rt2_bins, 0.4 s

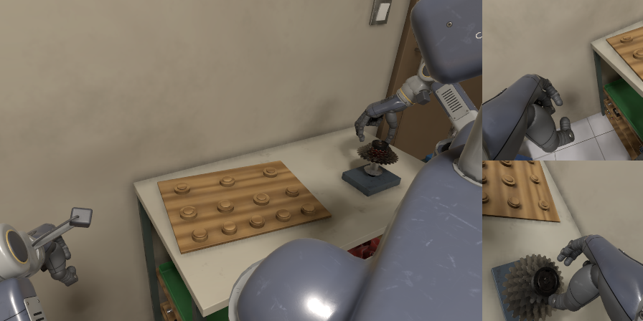R 417 -551 941, 0 0 -100, 88 48 0, 56, tips 11 7 124, 24 78 126, 6 78 125, -10 40 65, -22 40 58. L 502 301 913, 6 -33 -94, -98 15 -11, 11, tips 17 -28 107, 18 -65 108, 6 -44 74, -10 -40 66, -21 -39 60. Base. Camera -21 383 1405, 64 -58 -51, -66 -75 4

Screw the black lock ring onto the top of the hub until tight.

0 111 147 128 128 127 161 120 128 135 128 128 128 128 128 128 128 128 128 128 128 128 129 128 128 128 128 128 128 225 128 128 128 128 128 128 128 128 128 128 128 128 128 128 128 128 128 128
